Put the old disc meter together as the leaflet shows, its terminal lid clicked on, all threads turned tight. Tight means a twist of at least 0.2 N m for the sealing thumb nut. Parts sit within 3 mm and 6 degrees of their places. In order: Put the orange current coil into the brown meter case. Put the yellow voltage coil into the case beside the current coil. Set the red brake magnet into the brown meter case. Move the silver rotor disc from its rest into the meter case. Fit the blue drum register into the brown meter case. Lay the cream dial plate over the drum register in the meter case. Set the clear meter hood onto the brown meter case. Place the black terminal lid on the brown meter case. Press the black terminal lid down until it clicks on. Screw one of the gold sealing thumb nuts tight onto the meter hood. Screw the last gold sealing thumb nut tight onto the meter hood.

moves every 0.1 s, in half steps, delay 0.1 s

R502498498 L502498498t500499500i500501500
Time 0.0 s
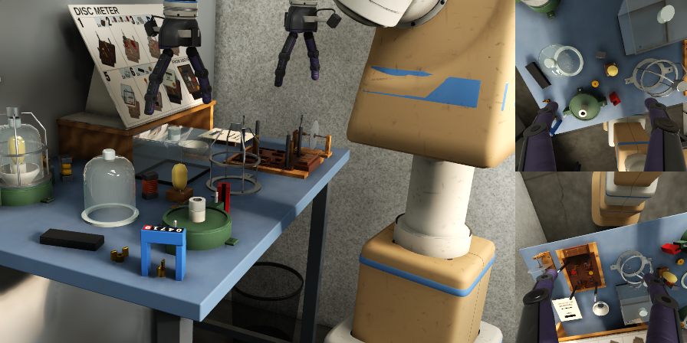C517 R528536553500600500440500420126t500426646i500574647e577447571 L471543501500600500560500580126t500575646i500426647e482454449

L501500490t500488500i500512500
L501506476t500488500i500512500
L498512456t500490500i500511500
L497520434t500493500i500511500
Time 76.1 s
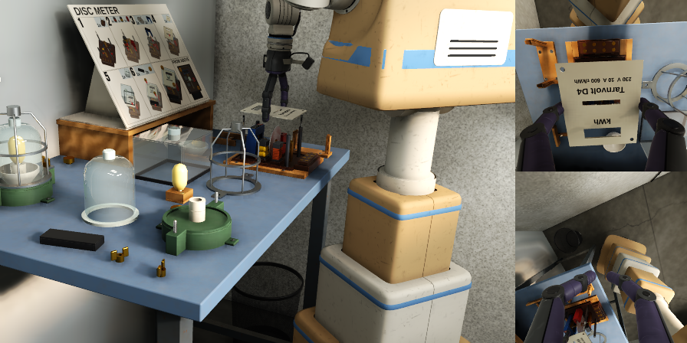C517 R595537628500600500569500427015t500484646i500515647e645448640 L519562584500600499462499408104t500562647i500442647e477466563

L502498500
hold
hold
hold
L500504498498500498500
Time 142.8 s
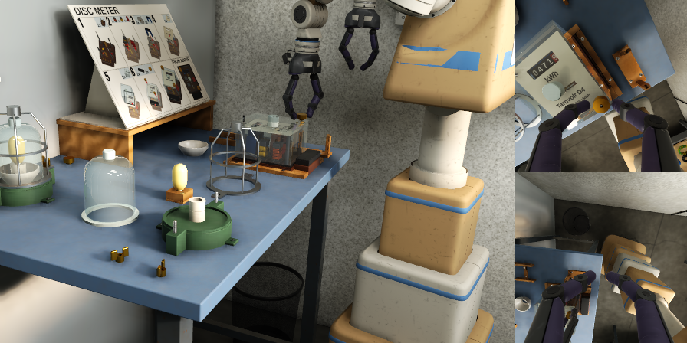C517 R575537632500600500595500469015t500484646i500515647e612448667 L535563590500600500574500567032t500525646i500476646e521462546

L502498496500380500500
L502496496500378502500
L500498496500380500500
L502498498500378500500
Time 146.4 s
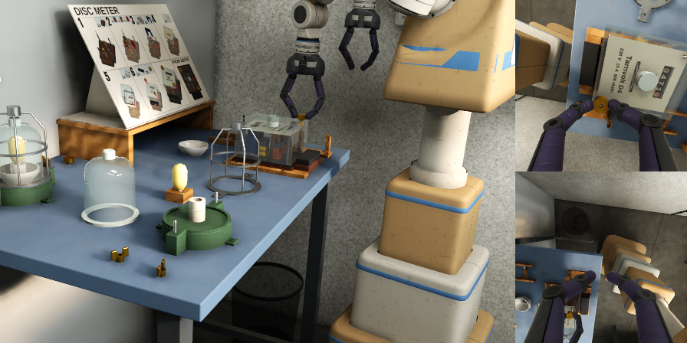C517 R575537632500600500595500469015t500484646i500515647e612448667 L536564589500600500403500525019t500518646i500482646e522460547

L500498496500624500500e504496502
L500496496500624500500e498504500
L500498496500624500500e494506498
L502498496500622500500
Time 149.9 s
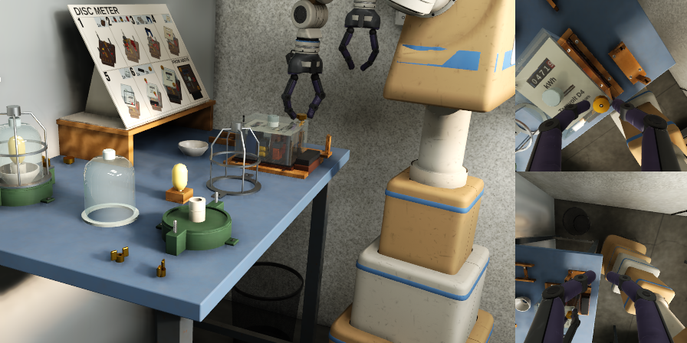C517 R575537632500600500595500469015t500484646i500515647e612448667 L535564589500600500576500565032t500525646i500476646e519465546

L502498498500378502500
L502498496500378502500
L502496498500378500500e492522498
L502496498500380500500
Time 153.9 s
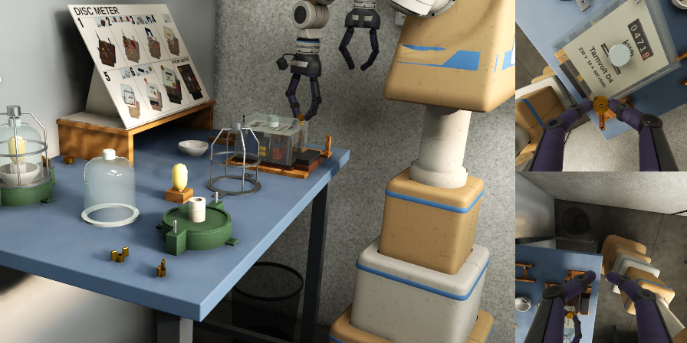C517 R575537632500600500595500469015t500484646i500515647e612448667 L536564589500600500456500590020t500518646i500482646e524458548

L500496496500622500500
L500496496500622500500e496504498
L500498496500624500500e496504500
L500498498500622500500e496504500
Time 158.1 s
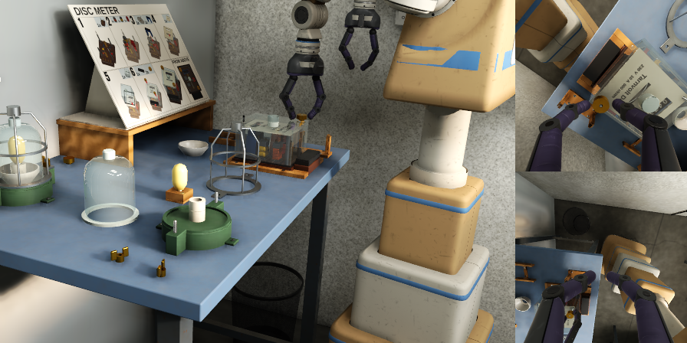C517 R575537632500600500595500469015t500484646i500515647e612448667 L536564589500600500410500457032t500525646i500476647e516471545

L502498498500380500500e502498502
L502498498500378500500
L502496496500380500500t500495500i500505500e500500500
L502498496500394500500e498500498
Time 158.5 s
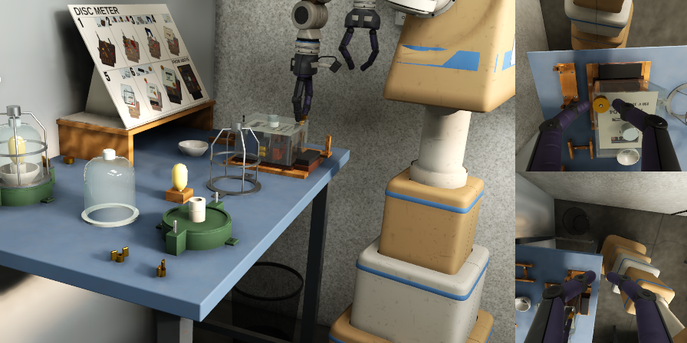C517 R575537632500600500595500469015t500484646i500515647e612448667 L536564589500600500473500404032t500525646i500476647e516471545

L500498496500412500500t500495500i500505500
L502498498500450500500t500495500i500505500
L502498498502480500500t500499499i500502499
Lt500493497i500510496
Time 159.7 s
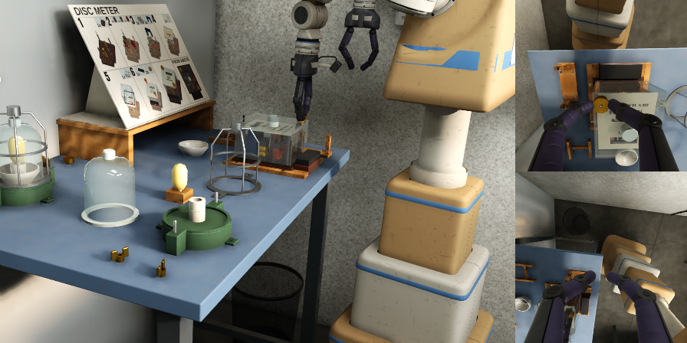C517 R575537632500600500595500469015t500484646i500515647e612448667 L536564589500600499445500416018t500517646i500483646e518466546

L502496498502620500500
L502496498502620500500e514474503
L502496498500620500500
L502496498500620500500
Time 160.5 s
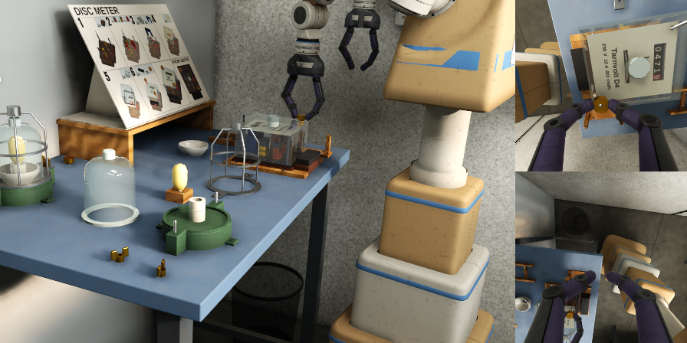C517 R575537632500600500595500469015t500484646i500515647e612448667 L536564589500600500417500555018t500518646i500483646e523459547

L500496498500620500500e496506498
L500496498500612500500
L500496496500604500500e502498502
L500496496500596500500e498502500
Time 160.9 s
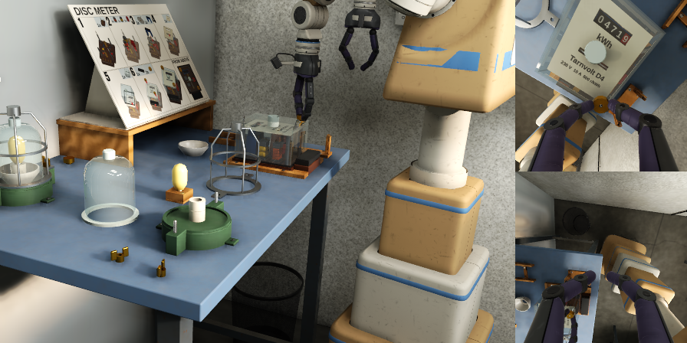C517 R575537632500600500595500469015t500484646i500515647e612448667 L536564589500600500494500600018t500517646i500482646e524458548

L500496498500586500500
L500496498500576500500e498504500
L500496496502566500500
L500496496502540500500
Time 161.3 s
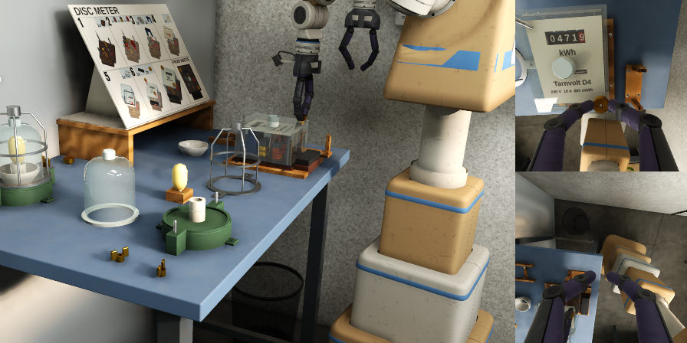C517 R575537632500600500595500469015t500484646i500515647e612448667 L536564589500600499545501589019t500518646i500482646e524459548

hold
hold
hold
L500496498500530500500t500477489i500532484
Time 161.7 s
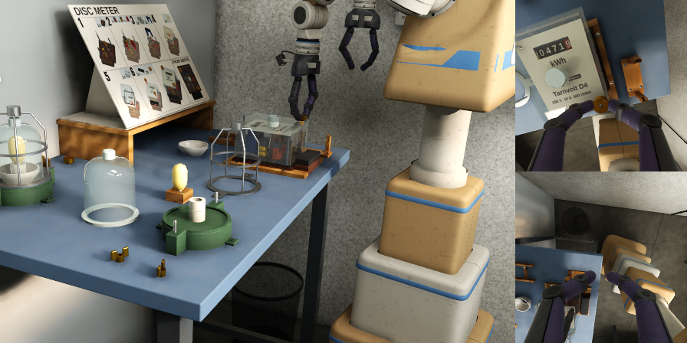C517 R575537632500600500595500469015t500484646i500515647e612448667 L536564589500600500560500580019t500518646i500482646e523458547

L502496498500554500500t500475487i500534481e502502502
L502496498500546500500i500535481
L500496496500520500500
L500496496i500536480
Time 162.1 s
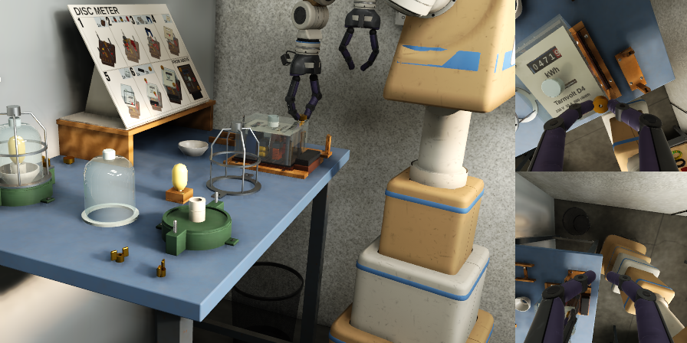C517 R575537632500600500595500469015t500484646i500515647e612448667 L536564589500600500578500562018t500517645i500482646e524458547

Lt500475487
L500496496500506500500
L500496496500530500500
L500496496500552500500e494506498
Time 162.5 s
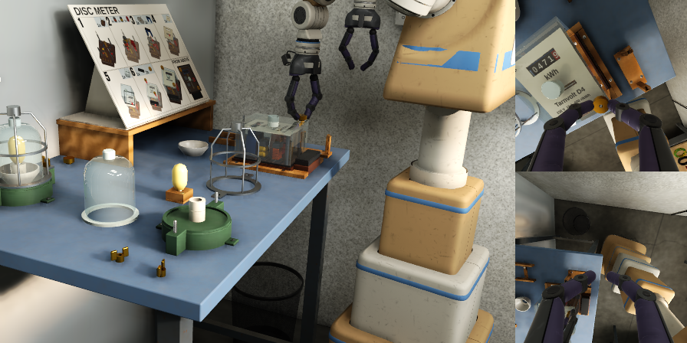C517 R575537632500600500595500469015t500484646i500515647e612448667 L536564589500600500579500561018t500517645i500482646e524458547

L502496496500544500500
L504498492500520500500
L503498490500506500500
Li500533482
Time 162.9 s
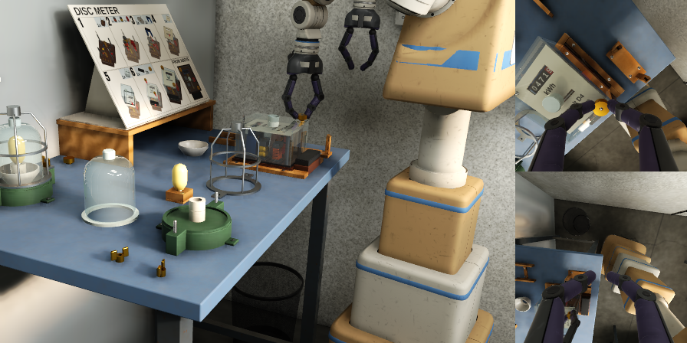C517 R575537633500600500595500469015t500484646i500515647e612448667 L535564590500600500592500540016t500517645i500484645e523459547

hold
Lt500481492i500526488
Lt500494498i500510497
Lt500501500i500499500
L504498492t500502500i500497500
L504498492500496500500t500503499i500495499
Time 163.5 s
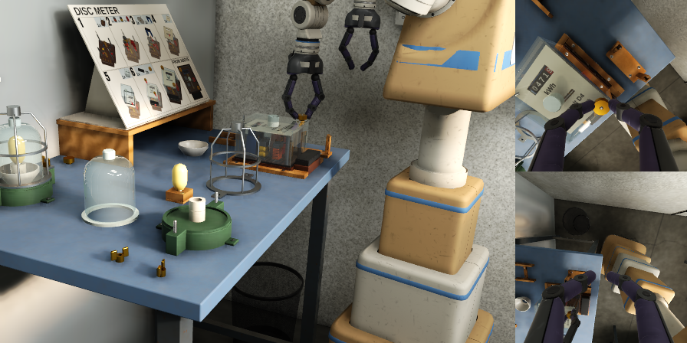C517 R575537632500600500595500469015t500484646i500515647e612448667 L535564590500600500592500539020t500519646i500483646e523459547

L504498492500474500500t500504499i500494500
L502498492500448500500t500505500
L502498496500424500500t500503501i500497501
L502498498500410500500t500501501
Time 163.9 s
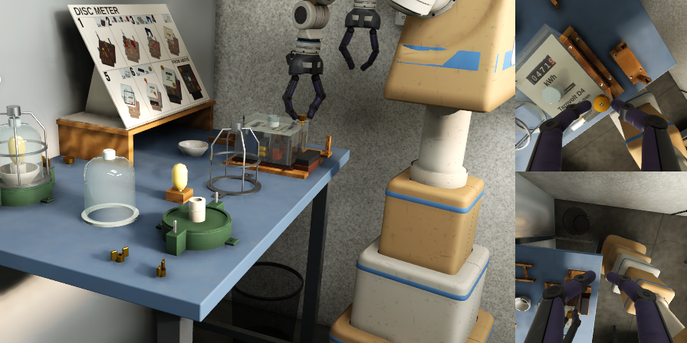C517 R575537632500600500595500469015t500484646i500515647e612448667 L536564589500600500584500554031t500524645i500477646e522459547

L502498498500406500500
L502498496500406500500
L502498496500414500500
L500498496500428500500
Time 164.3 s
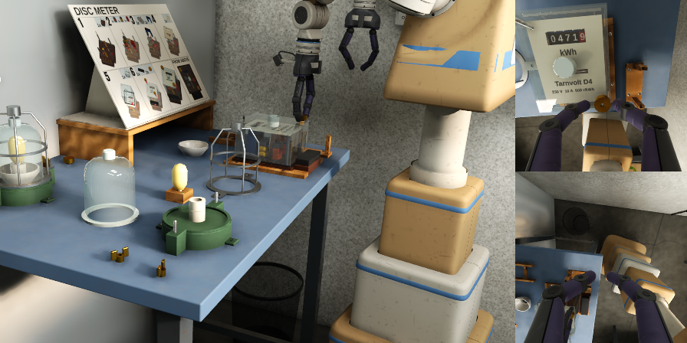C517 R575537632500600500595500469015t500484646i500515647e612448667 L536564588500600500527500596033t500525646i500476647e519464545

L502498498500456500500
hold
hold
hold
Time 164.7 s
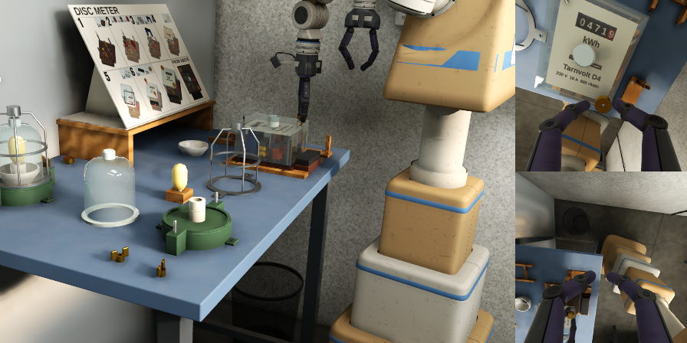C517 R575537632500600500595500469015t500484646i500515647e612448667 L536564589500600500501500600033t500525646i500476647e518466545

Lt500494500i500505500
L500496500
Lt500494500i500505500
L502498500t500500499i500505500
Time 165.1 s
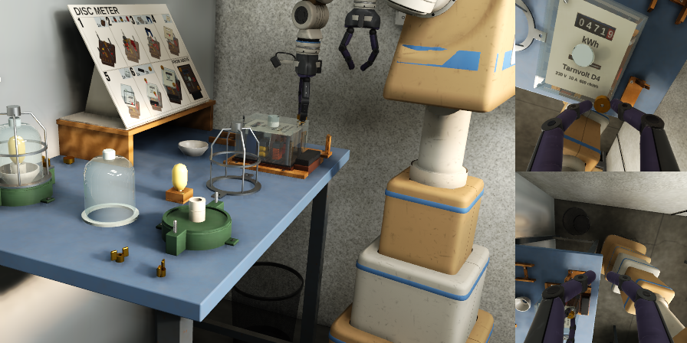C517 R575537632500600500595500469015t500484646i500515647e612448667 L536564589500600500501500600024t500520647i500480647e518466546

Li500505500
Lt500493498i500507498
Lt500483494i500520491
L500498498500506500500t500479492i500527487
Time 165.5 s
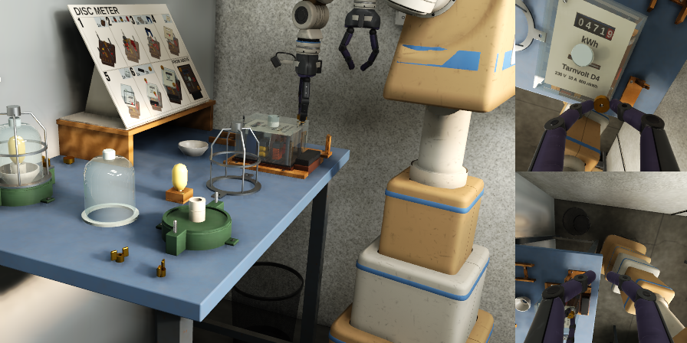C517 R575537632500600500595500469015t500484646i500515647e612448667 L536564589500600500501500600020t500519646i500483647e518466546

L502498496500522500500
L502496496500540500500t500479491i500529485
L502496496500552500500t500477489i500532482
L500496496500552500500t500475488i500535480
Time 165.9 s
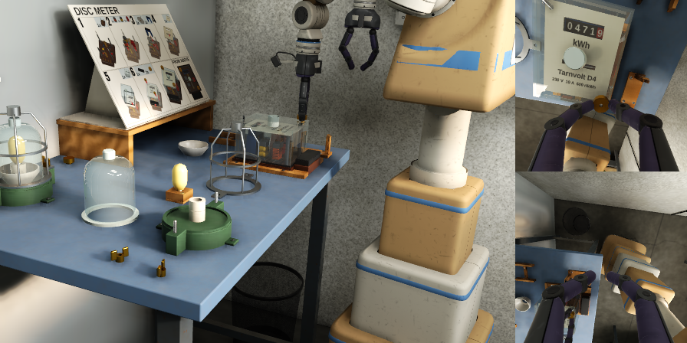C517 R575537632500600500595500469015t500484646i500515647e612448667 L536564589500600499524501597017t500517645i500484646e519465546

L496496498502534500500
L496496498t500477489i500533482
hold
L496496498500500502500i500531483
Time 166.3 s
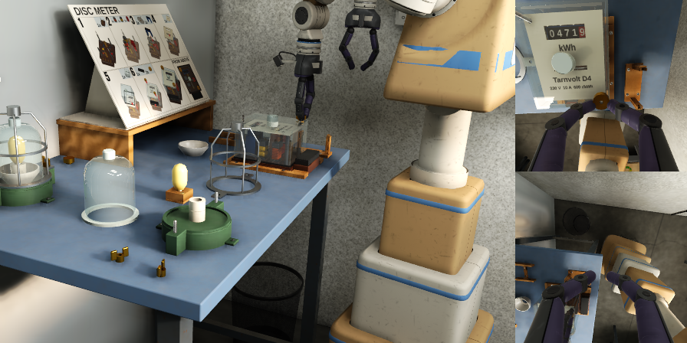C517 R575537632500600500595500469015t500484646i500515647e612448667 L537564589501600500538500592016t500517645i500485646e519464546

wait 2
Lt500483493i500524489
Lt500494498i500509497
Lt500501500i500499500
Lt500503500i500497500
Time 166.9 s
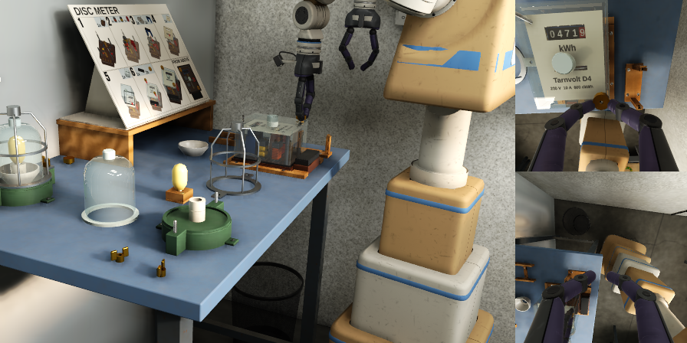C517 R575537632500600500595500469015t500484646i500515647e612448667 L537564589500600500539500592018t500518646i500484646e520464546

Lt500504500i500496500
Lt500506500i500493500
Lt500506500
Lt500503500
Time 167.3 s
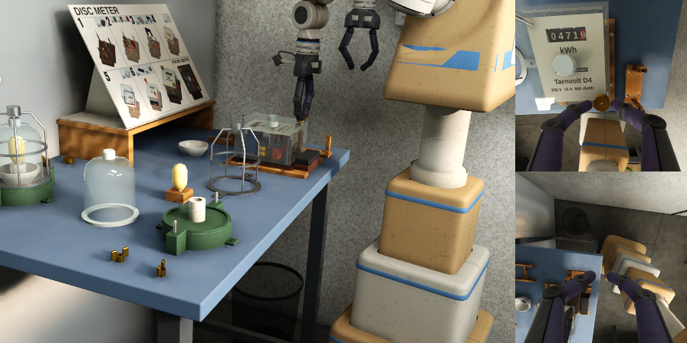C517 R575537632500600500595500469015t500484646i500515647e612448667 L536564589500600500538500592030t500524646i500478646e520464546

hold
hold
L498498498i500501500
L496498500t500495499i500508498
Lt500496500i500504500
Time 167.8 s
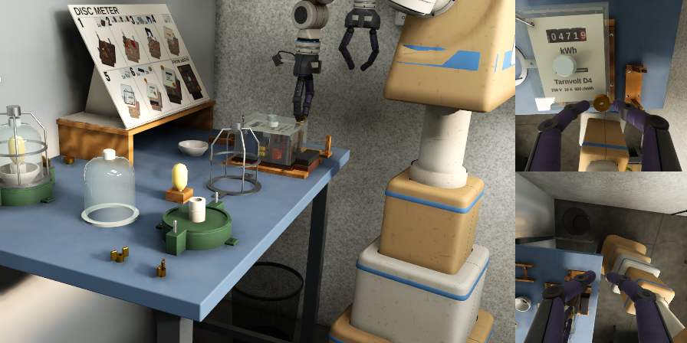C517 R575537632500600500595500469015t500484646i500515647e612448667 L536564589500600500538500592033t500526646i500476646e520464546

Lt500493500i500506500
Lt500489497i500516495
L502498496502502500500t500497501i500503501
Lt500495499i500507498
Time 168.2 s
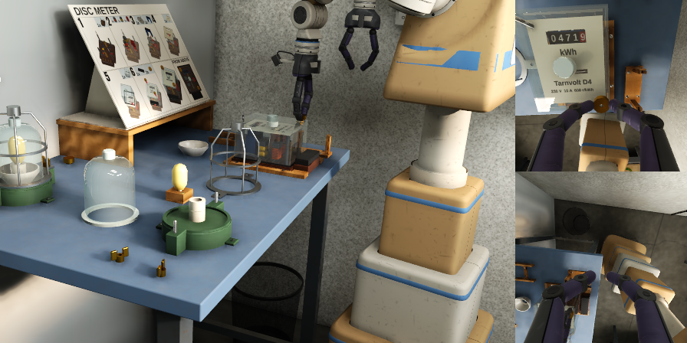C517 R575537632500600500595500469015t500484646i500515647e612448667 L535564590500600500538500592020t500519645i500483646e520464546

Lt500484493i500522490
Lt500474487i500535480
L502498498500502500500t500473486i500537479
L502496498500508500500t500473486i500537478
L502496496500516500500
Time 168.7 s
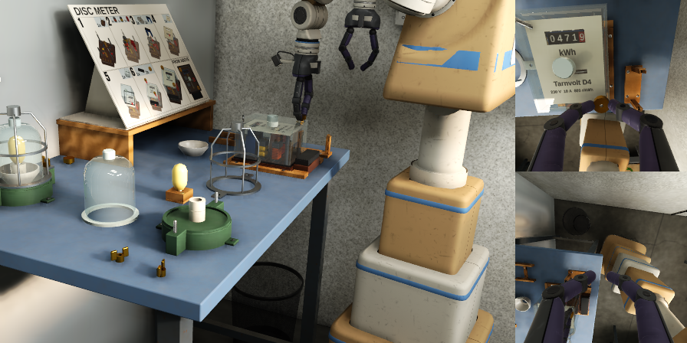C517 R575537632500600500595500469015t500484646i500515647e612448667 L535564590500600500540500592018t500518645i500484645e519464546

L502496496500522500500
L502496496500522500500
L500496498500514500500
hold
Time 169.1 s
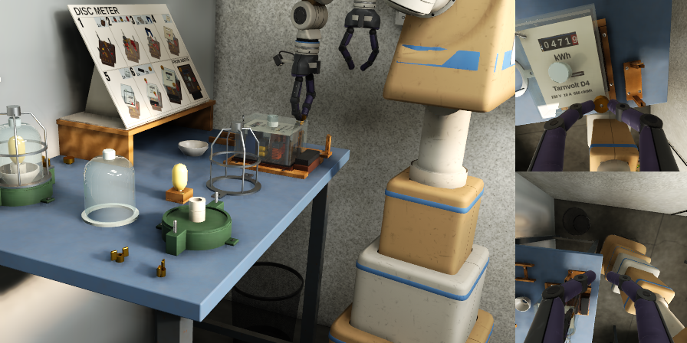C517 R575537632500600500595500469015t500484646i500515647e612448667 L535564589500600500551500586017t500517645i500484645e520463546

L500496498500502500500
hold
hold
L500496498500530500500e508488504
L500496498500554500500
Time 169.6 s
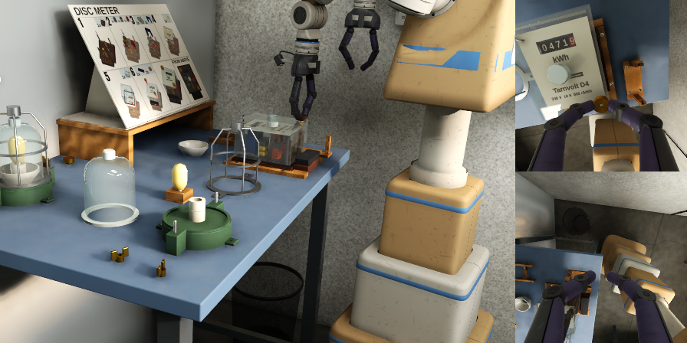C517 R575537632500600500595500469015t500484646i500515647e612448667 L535564589500600500554500584017t500517645i500484645e520463546

L502496496500546500500
hold
hold
L500496498502502500500
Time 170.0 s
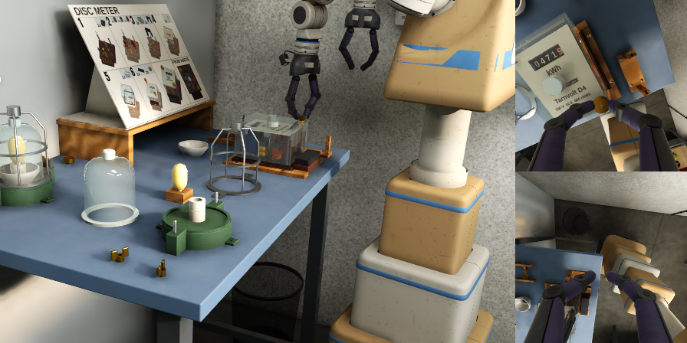C517 R575537632500600500595500469015t500484646i500515647e612448667 L535564589500600500573500568017t500517645i500484645e522461547

hold
hold
L502496498500530500500
L502496496500556500500
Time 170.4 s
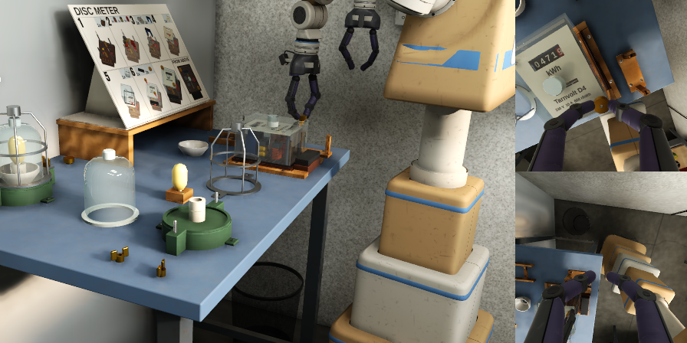C517 R575537632500600500595500469015t500484646i500515647e612448667 L535564589500600500574500567017t500517645i500484645e522460547

L502496496500546500500
hold
hold
hold
